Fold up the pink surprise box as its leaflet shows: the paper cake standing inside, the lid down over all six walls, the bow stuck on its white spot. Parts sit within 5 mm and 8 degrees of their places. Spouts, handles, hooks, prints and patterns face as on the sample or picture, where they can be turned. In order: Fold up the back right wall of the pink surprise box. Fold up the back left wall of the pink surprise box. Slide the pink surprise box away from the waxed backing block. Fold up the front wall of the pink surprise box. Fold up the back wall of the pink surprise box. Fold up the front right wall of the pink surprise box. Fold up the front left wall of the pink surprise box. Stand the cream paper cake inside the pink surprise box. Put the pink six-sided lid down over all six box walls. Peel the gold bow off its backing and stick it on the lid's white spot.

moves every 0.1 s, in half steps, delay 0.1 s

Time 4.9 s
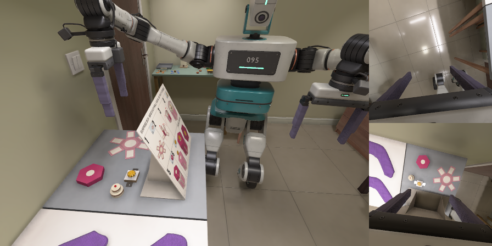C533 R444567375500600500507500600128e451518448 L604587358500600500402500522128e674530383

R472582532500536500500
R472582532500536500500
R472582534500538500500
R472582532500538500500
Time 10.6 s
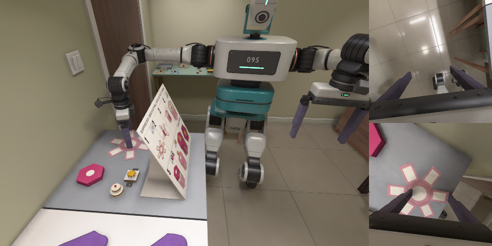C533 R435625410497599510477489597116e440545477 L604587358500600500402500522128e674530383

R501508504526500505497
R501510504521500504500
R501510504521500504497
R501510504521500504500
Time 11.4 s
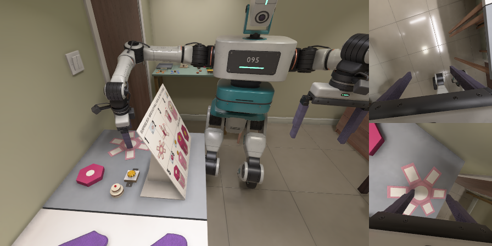C533 R435622408492595530478469593105e441541461 L604587358500600500402500522128e674530383

R499512504517500503500
R499514504515500503500
hold
R499516506511500502500
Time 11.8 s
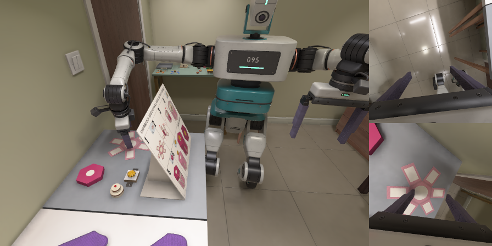C533 R435621408491593535478464591104e442540457 L604587358500600500402500522128e674530383

hold
hold
hold
R500504502506500501506
R500492502504500501524
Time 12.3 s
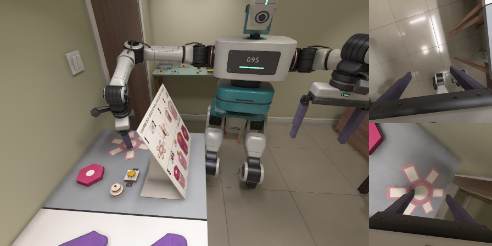C533 R435621408491593536479463590105e442540456 L604587358500600500402500522128e674530383

R499488506493500497500
R497488513483500495500
R497498513478500494500
R500508508478500494500
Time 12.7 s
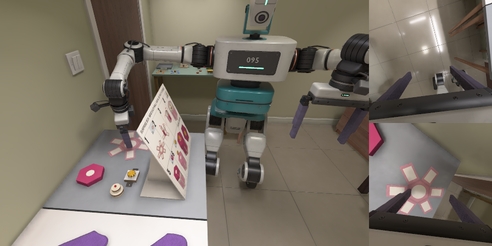C533 R435620410494596526478473594128e440541466 L604587358500600500402500522128e674530383

R500514508474500493500
R498516509468500492500
R498514509472500494500
R499510504480500494500
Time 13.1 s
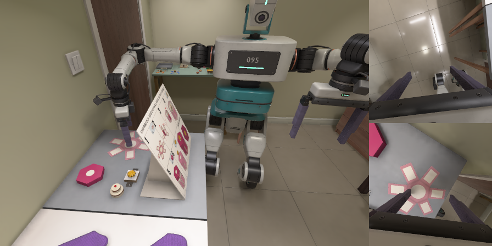C533 R435623412499600505477494597128e440547483 L604587358500600500402500522128e674530383

R498506502489500498500
hold
R500500500500500500500
hold
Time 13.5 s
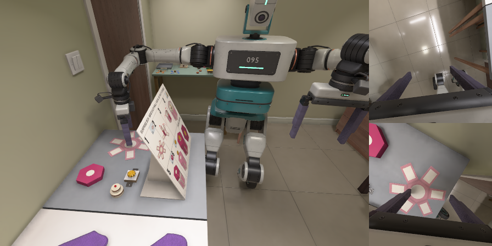C533 R434623412500600500476499597128e441549486 L604587358500600500402500522128e674530383

hold
R501508496500500498497
R502516491
R503520493
R502520498
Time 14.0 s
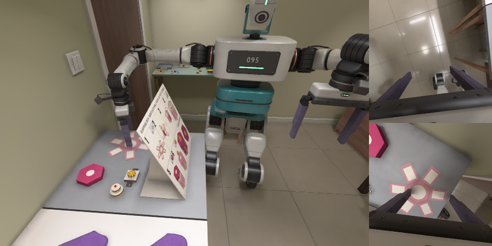C533 R435625411501600500476500597128e441548485 L604587358500600500402500522128e674530383

R500522500
R500522500500500500497
R499524504
R499524504502500500497
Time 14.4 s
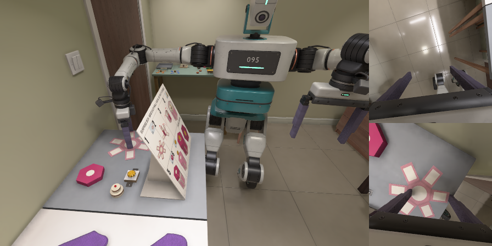C533 R435627410500600499476501597123e441548485 L604587358500600500402500522128e674530383

hold
R499524504502500500497
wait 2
R500518502511500502500
R500514500517500503500
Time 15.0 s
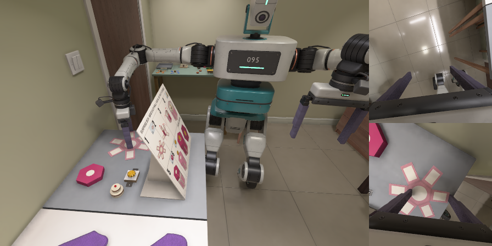C533 R435627410500600501476499597122e440548483 L604587358500600500402500522128e674530383

R500510500524500505500
R498500498502500502500
hold
R498500498
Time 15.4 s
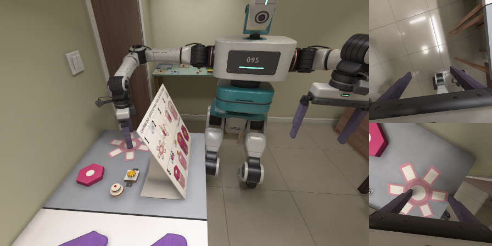C533 R435627409500600500476500597119e440548483 L604587358500600500402500522128e674530383

hold
hold
R500498502502500500506
R500496502500502500509
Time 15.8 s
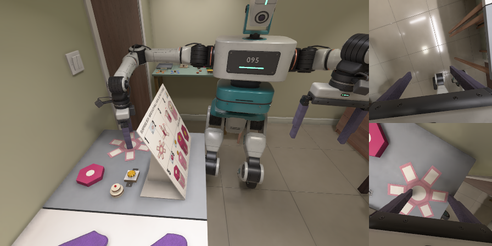C533 R435627410500600502476498597119e440548483 L604587358500600500402500522128e674530383

R499490504
R500486508498500500500
R499486506
R499490504
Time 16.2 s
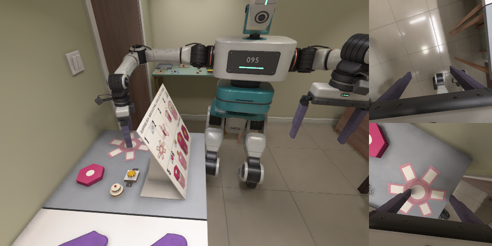C533 R435624411499600500477500597128e441548485 L604587358500600500402500522128e674530383

hold
hold
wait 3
R500508492500500498497
R503514485
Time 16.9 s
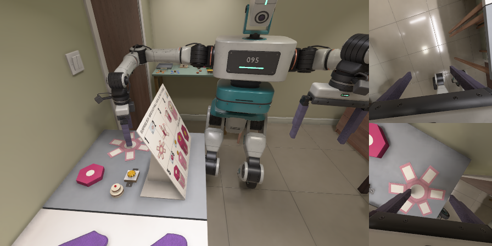C533 R435623411500600500477500597128e441548485 L604587358500600500402500522128e674530383

R502518489
R502518498
R500520500500500500497
R500522500
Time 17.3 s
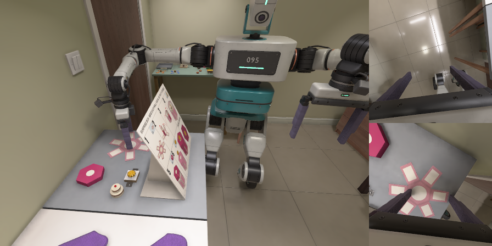C533 R435627409500600500476500597122e440548483 L604587358500600500402500522128e674530383

R498524502500500500497
hold
hold
R498524502500500498497
hold
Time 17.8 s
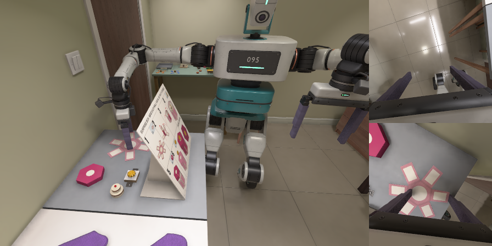C533 R435627409500600500476500597122e440548483 L604587358500600500402500522128e674530383

hold
R500518500508500500500
R500514500515500503500
R500510502521500504497
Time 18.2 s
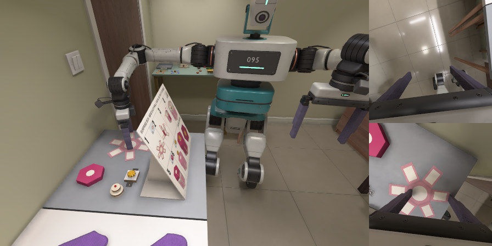C533 R435627408500600503476497597118e440547480 L604587358500600500402500522128e674530383

R500508500524500505500
R500508502524500505497
R500508502521500504500
R499508504521500504497
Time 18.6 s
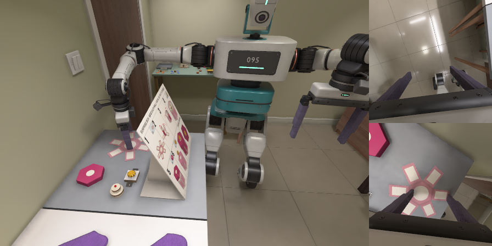C533 R435625407497599514476486596111e440544471 L604587358500600500402500522128e674530383

R500508502519500504500
R501508504519500504497
R501508504519500504500
R499508504517500505500
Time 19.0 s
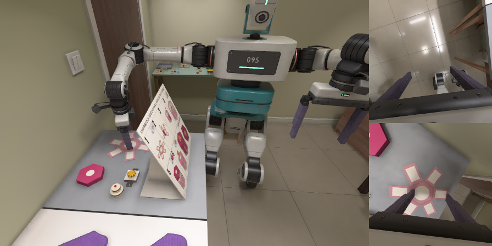C533 R436623406494597523477476594104e441542463 L604587358500600500402500522128e674530383

R499510504517500503500
R498510502517500503500e508492461
R500510502515500503500e509490463
R500512502515500503500
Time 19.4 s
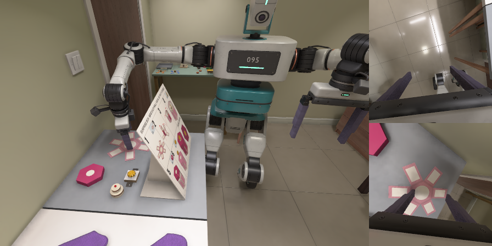C533 R436622406493595531478468592103e442540457 L604587358500600500402500522128e674530383

R500512502513500501500
R500514502511500502500
hold
hold
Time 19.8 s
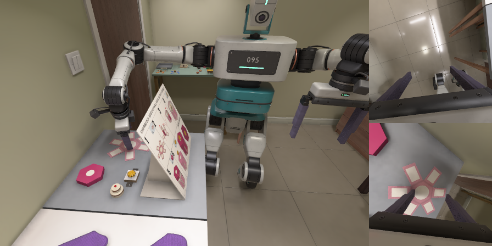C533 R436621406491593536478463590103e443540454 L604587358500600500402500522128e674530383

R500504502504500499506
R500492500502500500526
R497488507493500497500
R497488513483500495500
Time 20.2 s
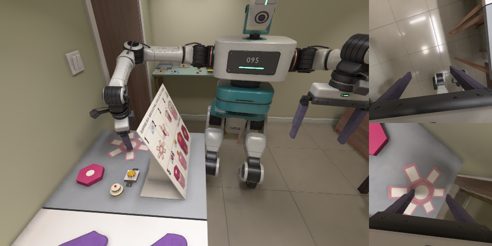C533 R436620405492593535478464591104e442540457 L604587358500600500402500522128e674530383

R497498513478500494500
R498508509478500494500
R500514508474500493500
R498514511470500492500
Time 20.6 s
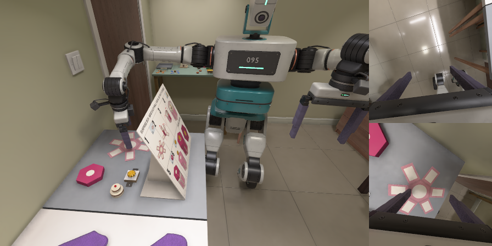C533 R435621408496598519477480595128e440543472 L604587358500600500402500522128e674530383

R498512511472500494500
R497510507478500494500
hold
R500502500
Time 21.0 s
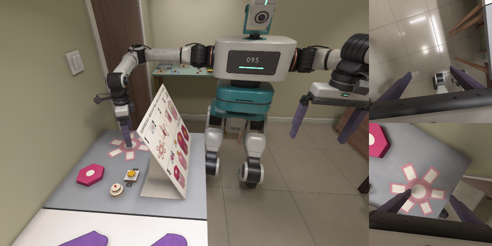C533 R435623410501600501476500597128e441548484 L604587358500600500402500522128e674530383

R500502500500500500500
R500502500
hold
hold
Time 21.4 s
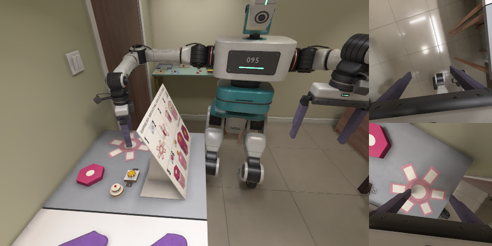C533 R435623410501600500476500597128e441548484 L604587358500600500402500522128e674530383

R502508498500500502497
R502516498
R502518498
R500520498500500500497
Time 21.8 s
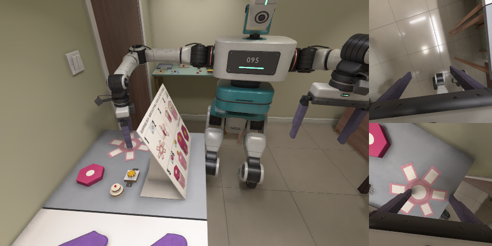C533 R435626409500600500476500597125e440548483 L604587358500600500402500522128e674530383

R500522500
R498522500498500500497
R499522504
R499522504502500500497
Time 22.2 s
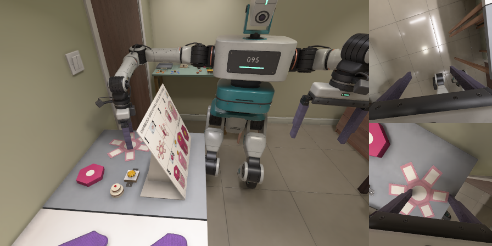C533 R435627409500600499476501597120e440548483 L604587358500600500402500522128e674530383

hold
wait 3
R498518502511500502500
R500512500517500505500
R500510500524502505497
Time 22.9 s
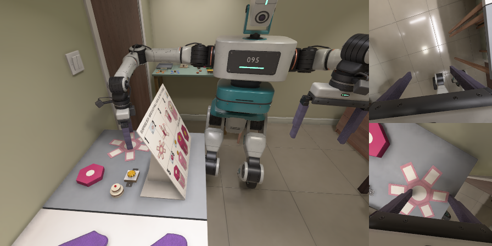C533 R435627408499600502476498597119e440547480 L604587358500600500402500522128e674530383

R500508502526502505500
R498508502526500505497
R500508502524500505500
R499508504522500506497e504484450
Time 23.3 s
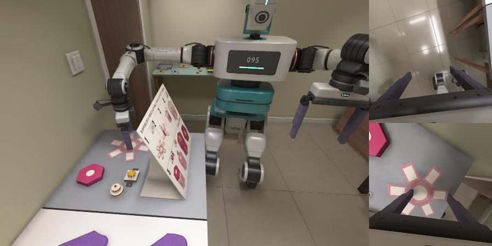C533 R435625407496599515476485596112e440544470 L604587358500600500402500522128e674530383

R500510502519500504500e506480450
R499510504519500504497e506488452
R501510504519500504500
R499510506519500504500
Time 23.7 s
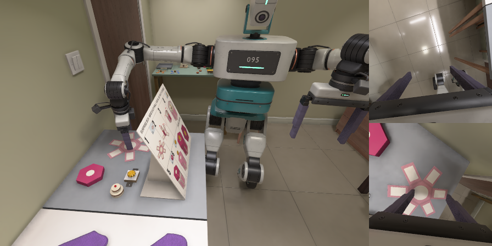C533 R436623406494597524477475594105e441541462 L604587358500600500402500522128e674530383

R499510504517500505500
R499510504517500505500
R500512502517500503500
R500512502515500503500
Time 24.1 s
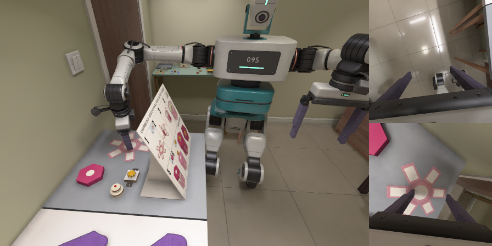C533 R436622406492594532478467592105e442540456 L604587358500600500402500522128e674530383

R498514502513500503500
hold
hold
R499518504
